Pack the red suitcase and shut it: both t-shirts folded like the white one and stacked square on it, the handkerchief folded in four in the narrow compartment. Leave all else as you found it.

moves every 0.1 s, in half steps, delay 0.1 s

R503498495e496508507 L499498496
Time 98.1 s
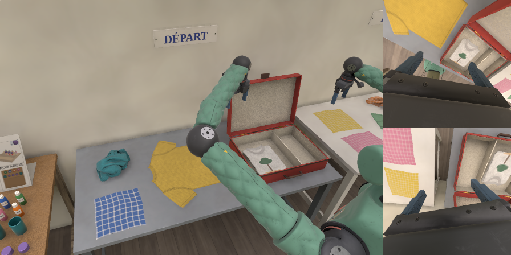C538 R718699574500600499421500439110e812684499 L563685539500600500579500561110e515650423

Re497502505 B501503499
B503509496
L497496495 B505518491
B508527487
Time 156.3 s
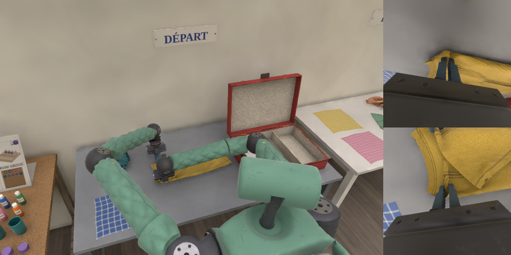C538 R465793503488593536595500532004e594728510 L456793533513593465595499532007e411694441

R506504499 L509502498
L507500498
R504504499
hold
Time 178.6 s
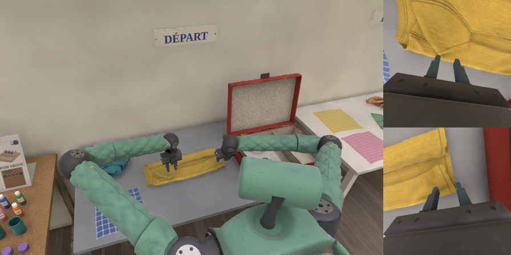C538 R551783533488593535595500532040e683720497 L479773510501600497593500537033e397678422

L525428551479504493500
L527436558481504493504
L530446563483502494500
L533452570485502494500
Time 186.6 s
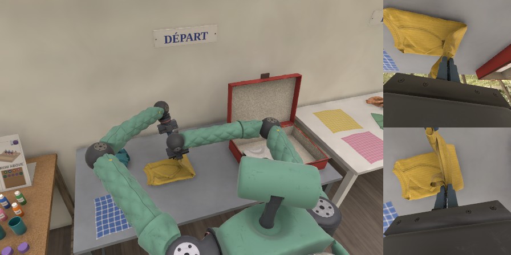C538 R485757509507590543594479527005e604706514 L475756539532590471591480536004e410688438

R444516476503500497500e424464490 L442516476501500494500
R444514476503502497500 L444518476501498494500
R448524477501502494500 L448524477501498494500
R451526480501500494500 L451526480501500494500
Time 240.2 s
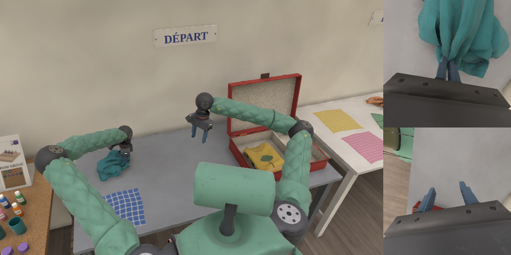C538 R514720508489599487424500566058e641698498 L405785530487599496468500595006e373676423

R509488496494510515500 L491430494505500497500
R512488495493514519500 L492414492505500497500
R512488493493514521500 L492408490505500495500e494470482
R512486495491514520500 L494406492505500495500
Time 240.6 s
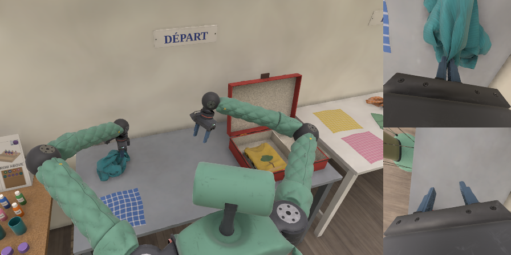C538 R516719507477596484430495572058e647701495 L403770529489599498468498595006e370671418

R511488496491514520500 L494408492505500497500
R511488498492514523500 L496408493505500497500
R511488496492514523500 L498406493505502495500
R512486495491512520500 L500406492505502497500e501476488
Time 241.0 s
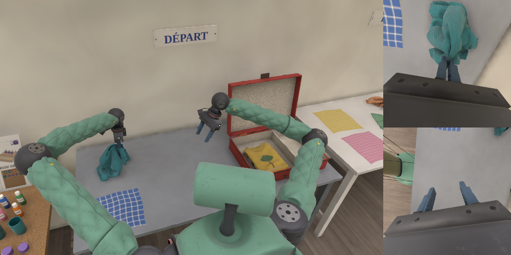C538 R519716507458589482441488580058e659706489 L402748528493600503468495595006e367661409

R512486495491512520500 L502408490506502499500e506470491
R511488496493514521500 L504402491506504499500e507468489
R511488496493514521500 L506406491506506499500e506474491
R510488494491514520500 L508408492506504499500e508474494
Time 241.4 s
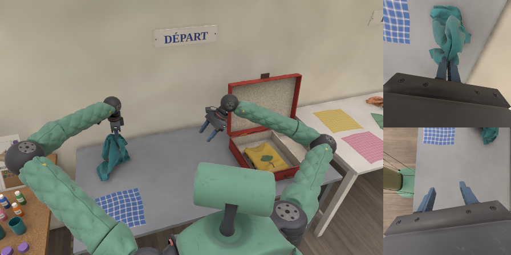C538 R521714507445581482450485585058e666708484 L403731527494600506470492595006e366654404

R509486496491514522500 L509408490506504499500
R511488496491514522500 L511408488506504501500
R512488495493514521500 L513408487506504501500
R510486494493514521500 L513408487506504499500e512472495
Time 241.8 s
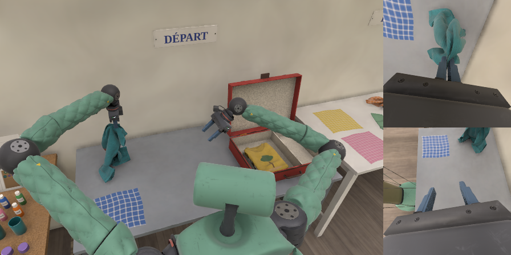C538 R524712507431570483462484591058e674711477 L405712525494599511473487595006e366647399

R509486496493514521500 L513406487506504499500e514470495
R509486496491512520500 L516408485506504499500e513474497
R512488495491512520500 L518410486506506501500e515474499
R512488495493514521500 L519412488507508504500e516474500
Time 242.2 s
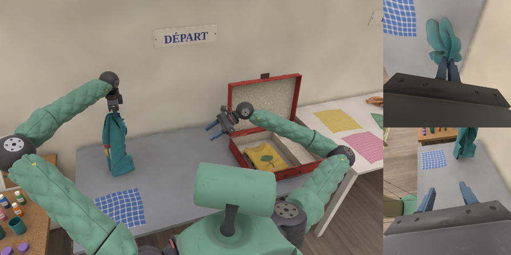C538 R526710506419558487473485595058e682713469 L409692522494599516476483596006e368640394

R509486496492514523500 L528410488509508504500e520470503
R510486494492514523500 L534414488509508504500e522470503
R510488494491514520500 L540416489509508506500
R511488496491514520500 L544420490509508506500
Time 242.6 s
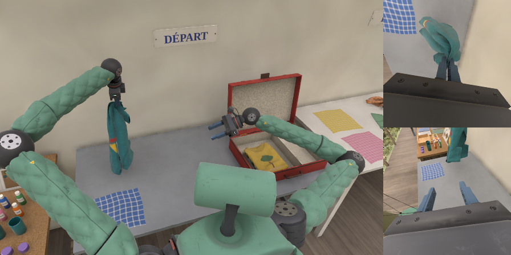C538 R529708505410543493486487598058e690714461 L415674521492597522482477596006e371632391

R509486496491514520500 L547420491509506506500
R509488496493514521500 L549426491507506504500e534468514
R510488494493514521500 L553426492507508504500e536466515
R510488494493514521500 L558428491509508504500e537468517
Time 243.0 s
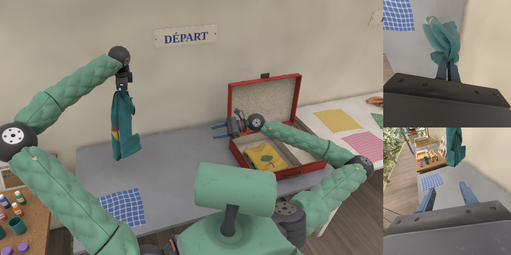C538 R531706505404528500498492600058e696714454 L426658519490595528488471595006e376625390

R511486496493514521500 L558430491509506504500e537472517
R510486494493512521500 L558432491507508504500e539472520
R507490496494510517500 L549444493505506503500
R503492497495508511500 L534462494505504503500
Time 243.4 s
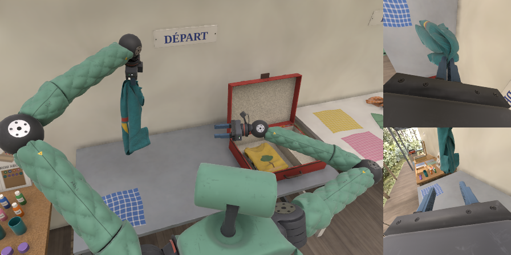C538 R534703505401514509508498600058e700714447 L439643518488593534494466594006e383617391

R499494498496504507500 L517478496
R499496498
hold
hold
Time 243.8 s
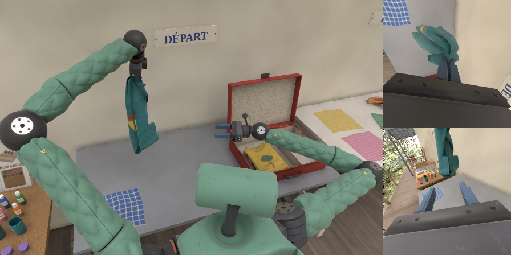C538 R534703505401510511511500599058e701714445 L442640518488593535496464593006e386615391

R499496496
hold
hold
L498498493
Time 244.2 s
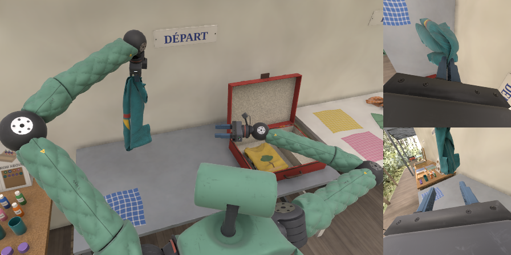C538 R535703505401510511511500599058e702714445 L443640518488593535496464593006e386615391

hold
L497496495
hold
hold
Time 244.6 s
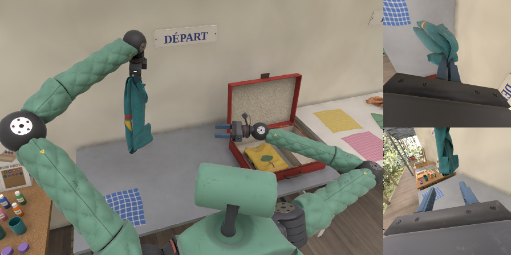C538 R534703505401510511511500599058e702714445 L442640518488593535495464593006e385615391

hold
hold
hold
hold
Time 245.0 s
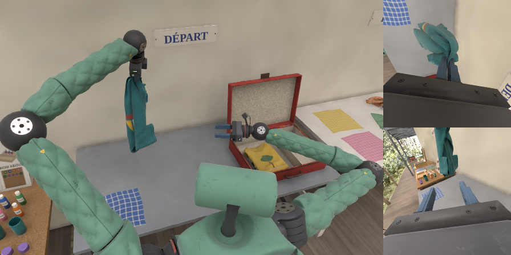C538 R534703505401510511511500599058e702714445 L442640518488593535496464593006e385615391

hold
hold
hold
hold
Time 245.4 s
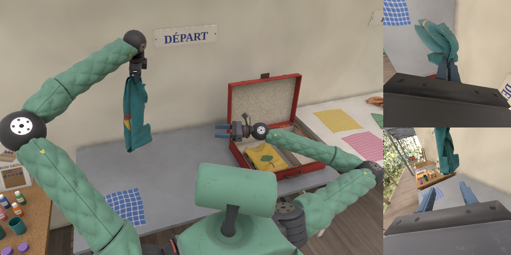C538 R534703505401510511511500599058e702714445 L442640518488593535496464593006e385615391

hold
hold
hold
hold
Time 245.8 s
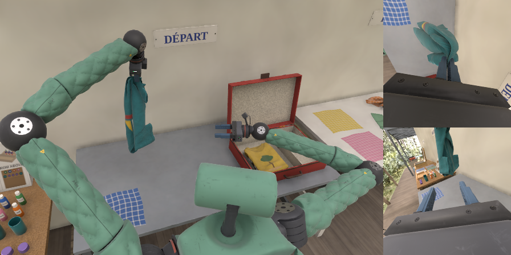C538 R534703505401510511511500599058e702714445 L442640518488593535496464593006e385615391

hold
hold
hold
hold
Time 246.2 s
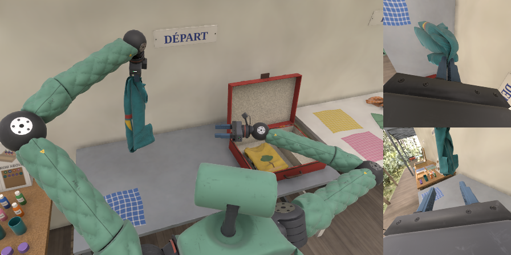C538 R534703505401510511511500599058e702714445 L442640518488593535496464593006e385615391

hold
hold
hold
hold
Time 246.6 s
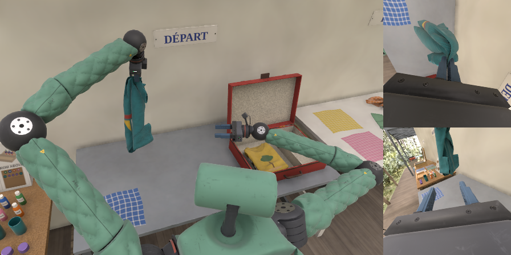C538 R534703505401510511511500599058e702714445 L442640518488593535496464593006e385615391

hold
hold
hold
hold
hold
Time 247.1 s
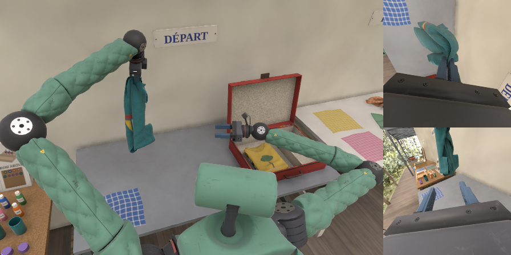C538 R534703505401510511511500599058e702714445 L442640518488593535496464593006e385615391

hold
hold
hold
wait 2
R485500505500496498503
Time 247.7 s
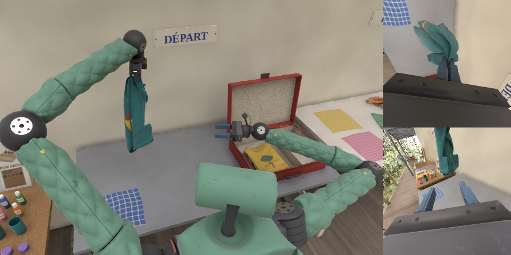C538 R534703505401510511511500599058e702714445 L442640518488593535496464593006e385615391

R470504515501492496500
R448510527501486496500
R436514534501484496503e431544582
R430516533501482494500 L499498498
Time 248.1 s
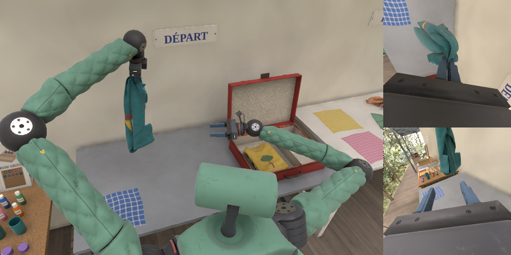C538 R527705509401512503503500600062e695719453 L442640518488593535495464593006e385615391

R429512528501480494500
R428514526501480494500
R426514524499480494503
R425514519500480492500
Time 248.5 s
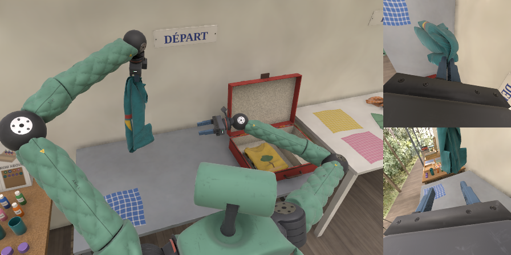C538 R512709516402516489488500599065e680727470 L442640518488593535496464593006e385615391

R423514514502480492500
R421514512501482494500
R422514510501484496500e408520556
R422512506503484497500e407516552
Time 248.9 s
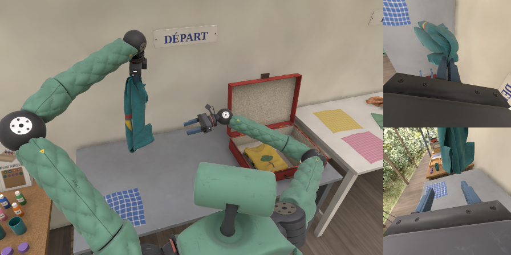C538 R493713521406521473472500596065e657733486 L442640518488593535495464593006e386615391

R421510502503484497500e406516547
R418512497501482496500
R425512496501484496500
R437508495500488498500
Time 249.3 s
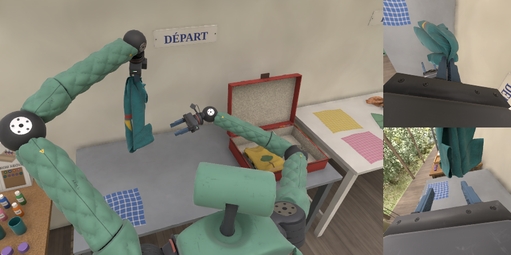C538 R478716521410524462461500592065e642735493 L442640518488593535495464593006e386615391

R456504494500492498500
R477500494
hold
hold
